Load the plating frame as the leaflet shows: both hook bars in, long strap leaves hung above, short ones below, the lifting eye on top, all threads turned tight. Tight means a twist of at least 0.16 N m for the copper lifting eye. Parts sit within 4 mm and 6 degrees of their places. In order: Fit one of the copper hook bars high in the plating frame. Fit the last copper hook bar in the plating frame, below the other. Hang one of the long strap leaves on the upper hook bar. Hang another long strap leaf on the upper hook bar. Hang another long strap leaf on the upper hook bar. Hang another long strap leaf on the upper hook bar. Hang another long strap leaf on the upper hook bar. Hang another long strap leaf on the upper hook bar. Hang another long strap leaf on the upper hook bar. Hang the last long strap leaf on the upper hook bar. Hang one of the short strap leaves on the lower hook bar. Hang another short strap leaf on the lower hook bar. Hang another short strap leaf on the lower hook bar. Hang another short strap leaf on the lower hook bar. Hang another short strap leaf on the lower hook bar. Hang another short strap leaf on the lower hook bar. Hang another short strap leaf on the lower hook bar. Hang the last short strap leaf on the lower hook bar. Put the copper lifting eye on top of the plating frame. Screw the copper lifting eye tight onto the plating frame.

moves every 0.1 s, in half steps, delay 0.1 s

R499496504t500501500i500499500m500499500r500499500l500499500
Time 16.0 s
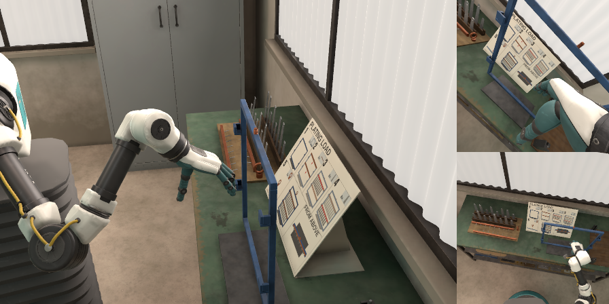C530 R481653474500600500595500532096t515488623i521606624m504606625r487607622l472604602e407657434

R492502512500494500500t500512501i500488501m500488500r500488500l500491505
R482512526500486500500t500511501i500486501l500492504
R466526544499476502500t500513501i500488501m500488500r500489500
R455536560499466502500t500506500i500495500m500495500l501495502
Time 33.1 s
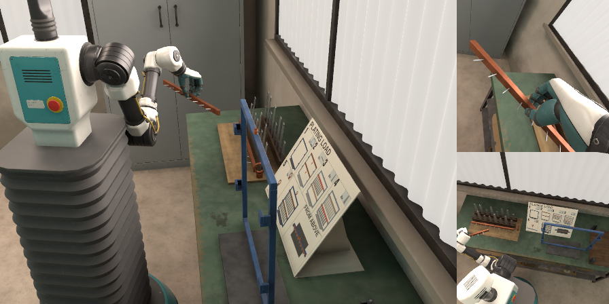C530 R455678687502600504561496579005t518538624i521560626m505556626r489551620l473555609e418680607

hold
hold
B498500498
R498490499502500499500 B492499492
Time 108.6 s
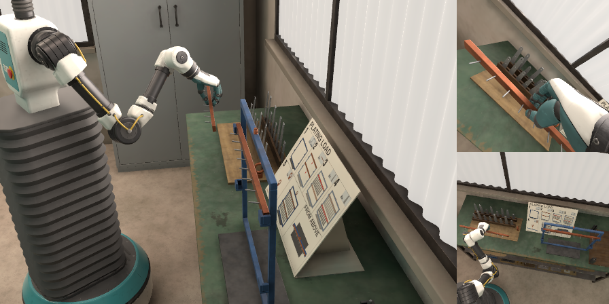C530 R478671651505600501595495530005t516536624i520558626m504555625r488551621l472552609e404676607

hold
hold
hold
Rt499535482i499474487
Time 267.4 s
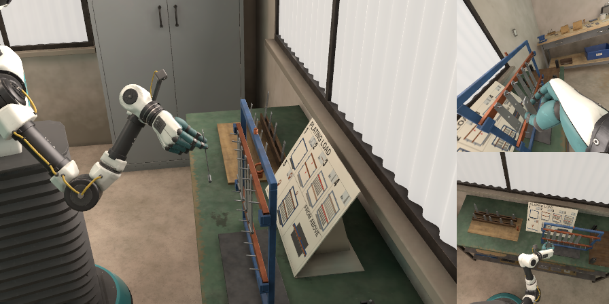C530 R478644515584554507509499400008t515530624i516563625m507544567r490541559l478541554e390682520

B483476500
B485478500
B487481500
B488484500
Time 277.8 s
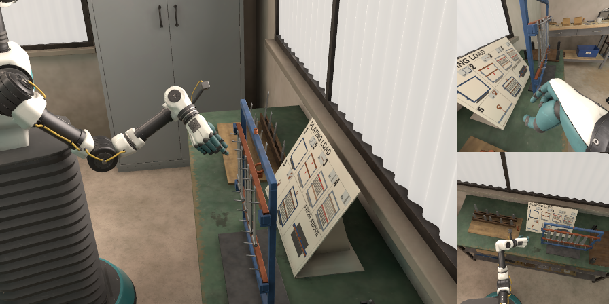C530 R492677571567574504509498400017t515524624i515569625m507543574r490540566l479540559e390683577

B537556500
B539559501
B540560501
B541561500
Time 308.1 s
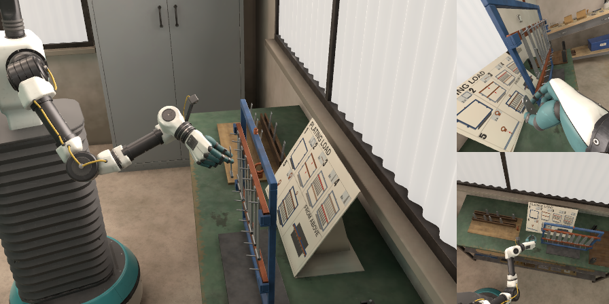C530 R492676552584554507509498400010t516529624i516564625m506543568r490542560l478540555e378684558

B480502500
R509502505499500502500t499504499
R509502505
hold
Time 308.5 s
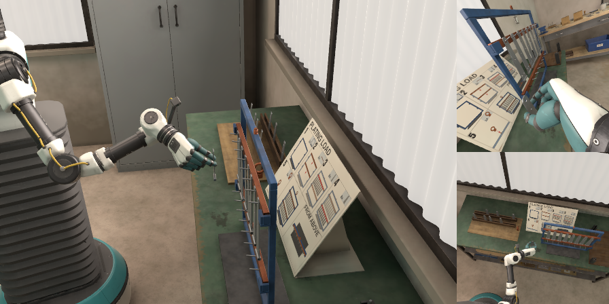C530 R483677549584554507509498400010t516529624i516564625m506543568r490542560l478540555e369684557

hold
R490490499
hold
hold
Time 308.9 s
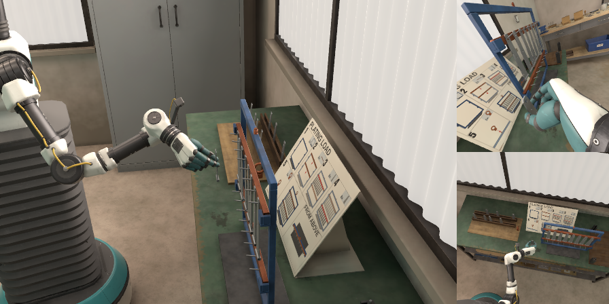C530 R484677550584554507509498400010t515529624i516564625m506543568r490542560l478540555e369684556

hold
R502508478
R506518452t502504499
R510532424
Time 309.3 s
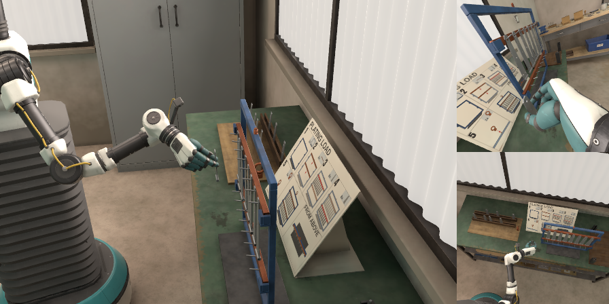C530 R484678549584554507509498400010t515529624i516564625m506543568r490542560l478540555e369683555

R512536410
R512540403
R515540407
R524536426
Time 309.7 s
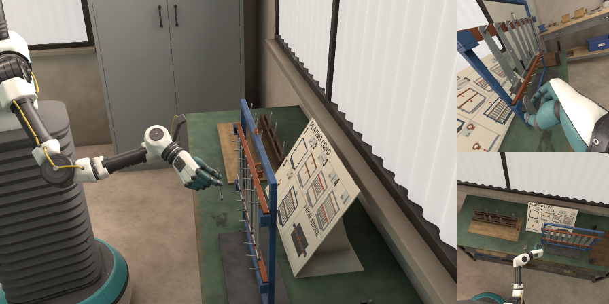C530 R487685532584554507509498400010t516529624i516564625m506543568r490542560l478540555e366678544

R531526451
R527514479
R516504496
hold
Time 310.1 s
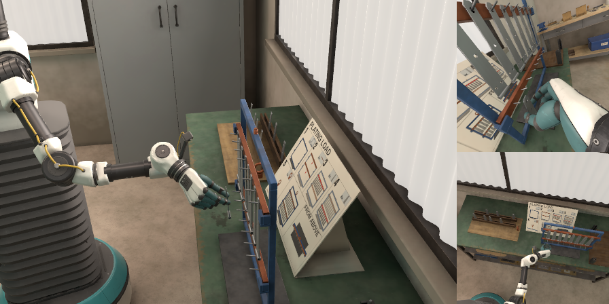C530 R492691521584554507509498400010t516529624i516564625m506543568r490542560l478540555e370676545

hold
hold
hold
hold
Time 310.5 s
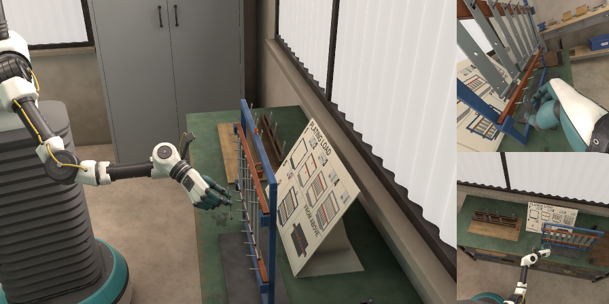C530 R493692521584554507509498400010t516529624i516564625m506543568r490542560l478540555e371676546

hold
Rt499504499
hold
hold
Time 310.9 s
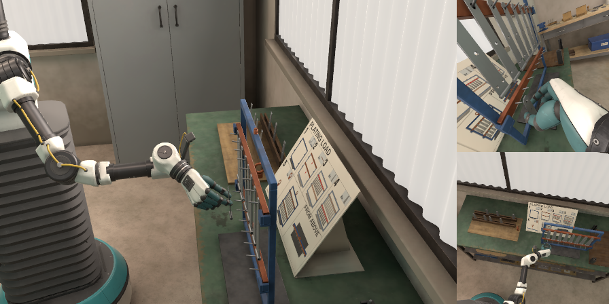C530 R493692521584554507509498400010t516529624i516564625m506543568r490542560l478540555e371676546

R503496505502500501500
R509496511
R514498510
R514500508
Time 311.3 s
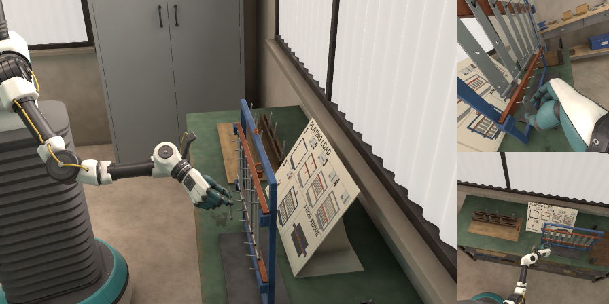C530 R494692522583555507509499400010t515529624i516564625m506543568r490542560l478540555e372676547

R513500504
R513500504
Rt502504499i500496499
R501496502
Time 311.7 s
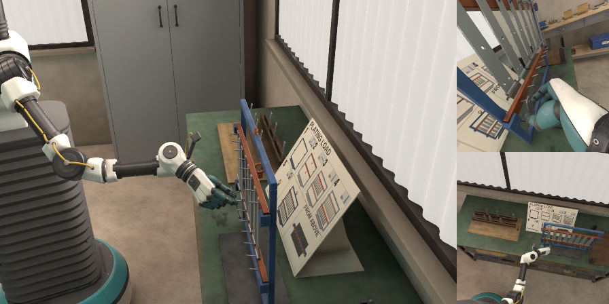C530 R498693522583555507509499400010t515529624i516565625m506543568r490542560l478540555e375676551

hold
hold
hold
R508498500
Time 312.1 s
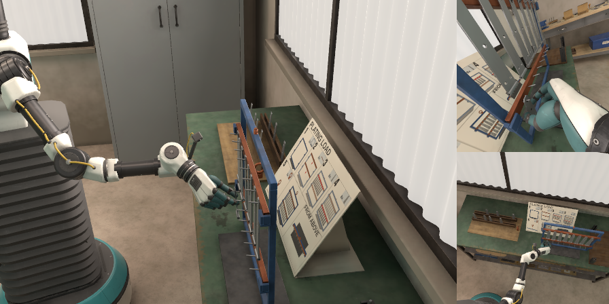C530 R498693523583555507509499400010t516529624i515565625m506543568r490542560l478540555e376676551

R518502503
R515502505
hold
hold
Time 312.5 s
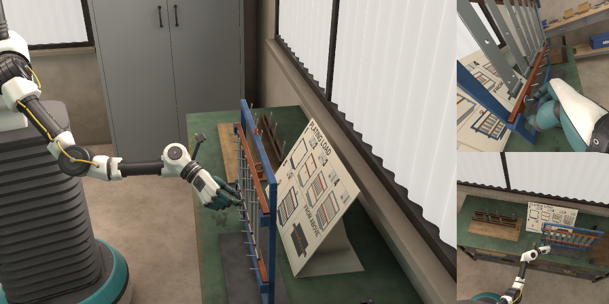C530 R501694523583555507509499400009t515529624i515565625m506543568r490542560l478540555e379675554

hold
Rt500502500i500498500
Rt500501500i500499500
Rt500498500i500502500
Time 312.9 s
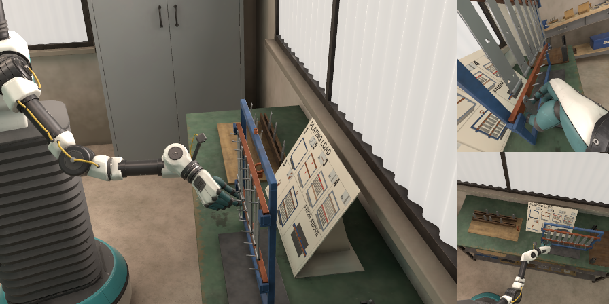C530 R501694523583555507509499400009t515529624i515565625m506543568r490542560l478540555e379675554

Rt501496500i500503500
hold
hold
hold
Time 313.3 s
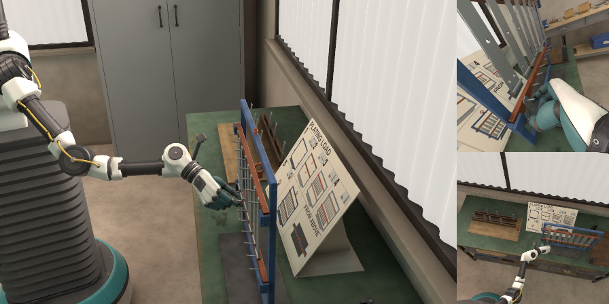C530 R501694523583555507509499400013t514528624i515568626m506543568r490542560l478540555e379675554

Rt501498500
R485494500t501497500
R468492497t502497500
R445488496
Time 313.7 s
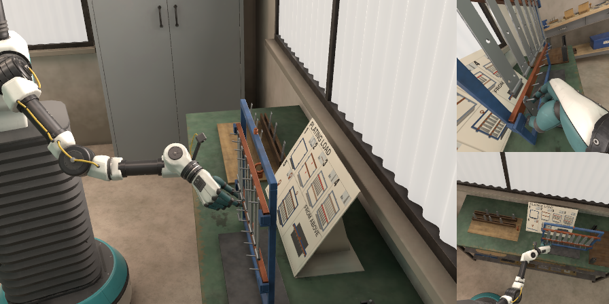C530 R501694523583555507509499400014t514526624i515568626m506543568r490542560l478540555e378676554

R430484498m500500502r500500502l500500501
R433484522t500500501m500501503r500498503l500500502
R454488557499500502500m500501504r500498503
R474490593501500504500m500501503r500499503l500500502
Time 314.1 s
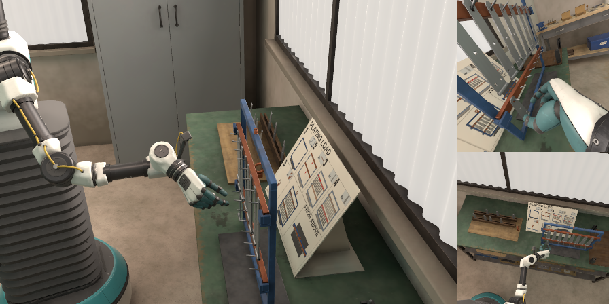C530 R489692523584554507509499400017t516524624i515569626m506543569r490541562l478540556e367677543

R485490612500502506500t499500500
R488488617500500506500m500500502r500500502
R487490619498500506500
R486490615498500506500r500500501l501499501
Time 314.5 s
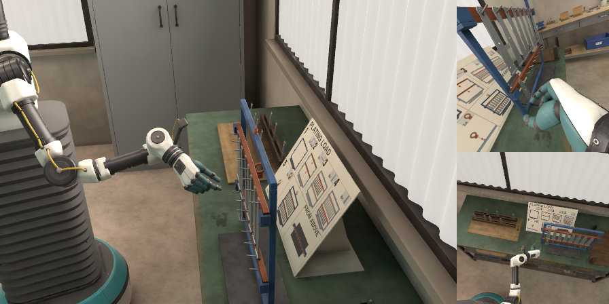C530 R485691543582557507509499400017t515524625i515569626m507544572r490540565l478540558e366684553

R486490617500500506500m500500501
R486488615500500506500
R486488615l500499501
R485488614499500504500
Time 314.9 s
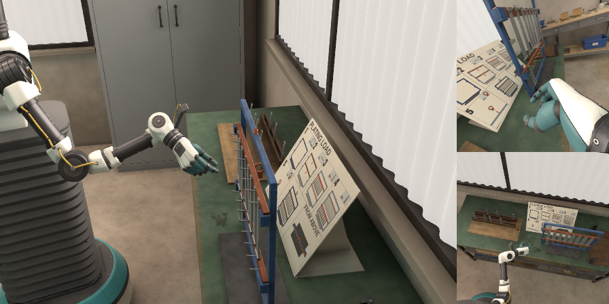C530 R483689565579561506508499400017t515524625i515569626m507544574r490540566l479540559e369690574

R484490616498500506500
R486490615500500506500
R487490613501500504500
R487490598499500504500
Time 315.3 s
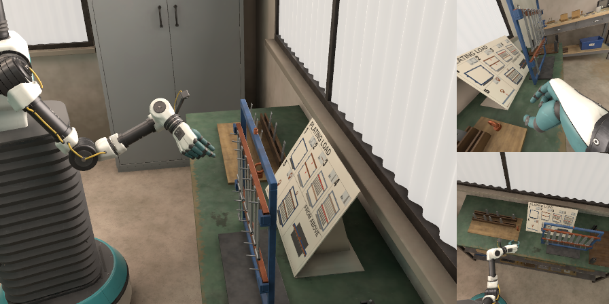C530 R480688587577564505508499400017t515524625i515569626m507544574r490540566l478539560e369691595

R488492574
R493494544499500502500
R496496520
hold
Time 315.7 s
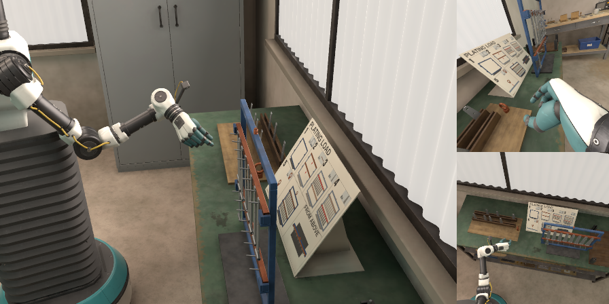C530 R478687603575566505508498400017t515524625i515569626m507544574r490540566l478539560e369689608

hold
hold
B502500500
B508499500
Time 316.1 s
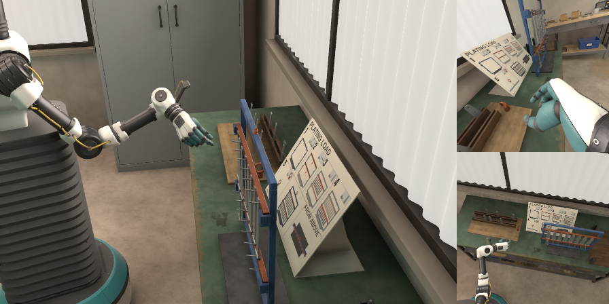C530 R478687603575566505508499400017t515524625i515569626m507544574r490540566l478539560e369689609

B516497500
B525495500
B532493500
B538493499
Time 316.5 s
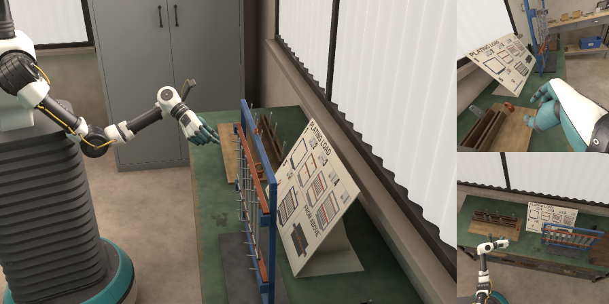C530 R485687605575565505508499400017t515524625i515569626m507544574r490540566l478539560e375689610

B543492499
B546491500
B546491500
B546491500
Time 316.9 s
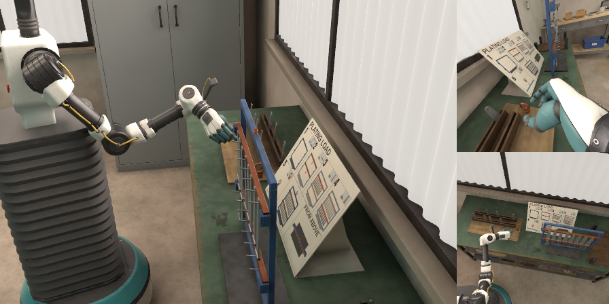C530 R504687608575566505508499400017t515524625i515569626m507544574r490540566l478539560e392689614

B544492500
B540493500
B535494500
B528494500
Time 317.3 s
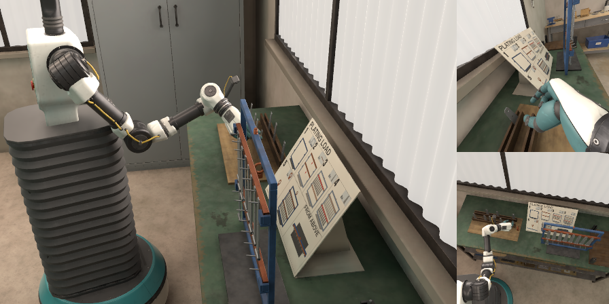C530 R523687612575566505508499400017t515524625i515569626m507544574r490540566l478539560e411689618

B519496500
B511498500
hold
hold
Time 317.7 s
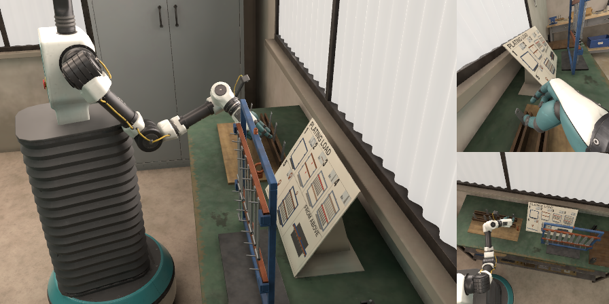C530 R530687613575566505508499400017t515524625i515569626m507544574r490540566l478539560e420689619

hold
hold
hold
R506522500t500496500i500504500
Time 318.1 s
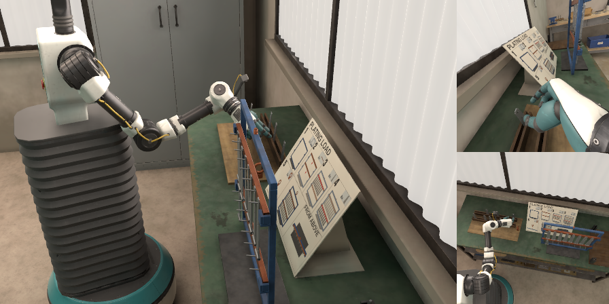C530 R529687613575566505508499400017t515524625i515569626m507544574r490540566l478539560e420689619

R515544500500498500500
R529568500
R546574501
R549564502i500501500
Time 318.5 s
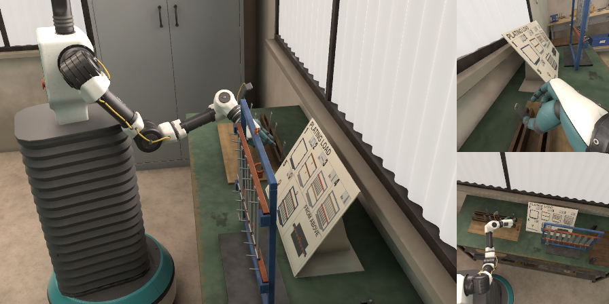C530 R534697613575566505508499400023t515520625i515573626m507544574r490540566l478539560e421689618

R545546503
R528524504
R511508503
R502498501
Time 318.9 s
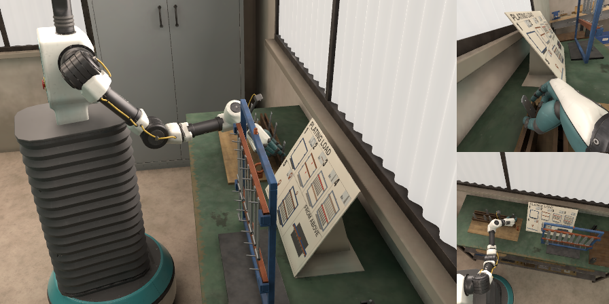C530 R542706614575566505508499400023t515520625i515573626m507544574r490540566l478539560e426685617

hold
hold
hold
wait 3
R498494501498498499500t500512500i500488500
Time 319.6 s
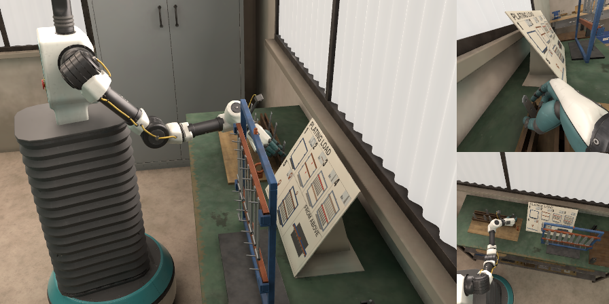C530 R542706614575566506509499400023t515520625i515573626m507544574r490540566l478539560e427685617

Rt500505499i500495499l501500499
R498494501t500504500i500495500l501500500
Rt500505500i500495500
Rt500503500i500496500
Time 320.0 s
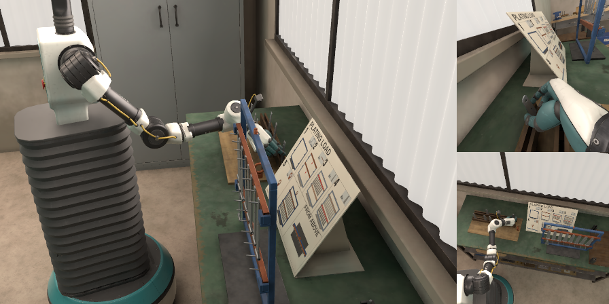C530 R542706614575566506509498400014t515526624i515567626m507544574r490540566l479539559e427685617

Rt500505500i500495500
Rt501503499i501495499
Rt501505498i501494498m500499498r500501498l500501498
Ri501494498m500500497r500500497l500500497
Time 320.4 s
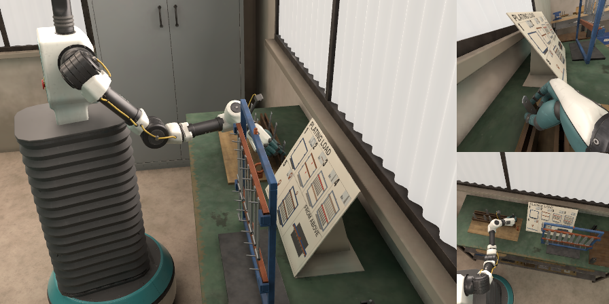C530 R542706614575566506509498400010t515529625i515564626m507544574r490540566l479539559e427685617

Rt500505499m500500497
Rm500500497r500500497l500500498
R496494501
R491494502
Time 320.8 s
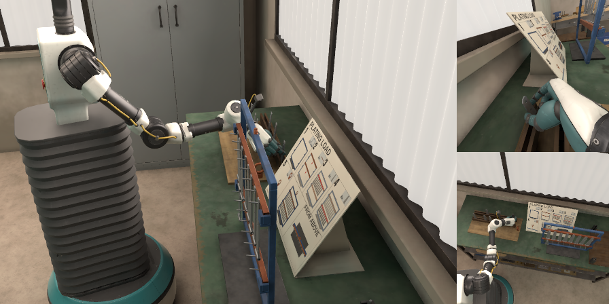C530 R542706614575566506509498400010t515528624i515563625m507544570r490540562l479539556e427685617

R489484501m500500498r500501499l500501499
R491468502
R492442500
R491420502
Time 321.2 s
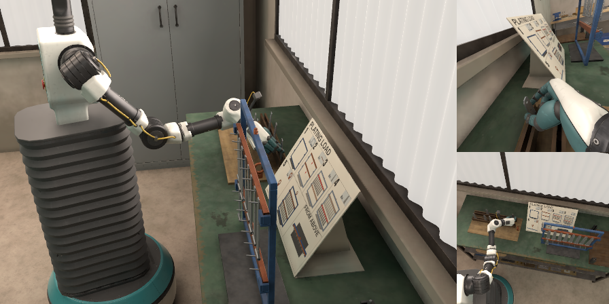C530 R541702614575566506509498400010t515528624i515563625m507544568r490541561l478540555e426686617

R480404496
R467394492
R459408469501500496500
R466436433500500492500
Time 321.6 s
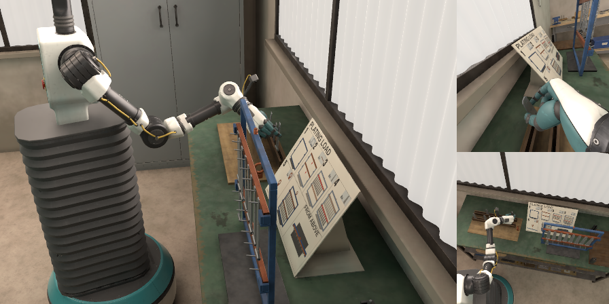C530 R537684613575565506510498400010t514528624i515563625m507544568r490541561l478540555e426685618

R475464401501500490500
R486480387500500487500
R488488388502500488500
R488492392502500488500
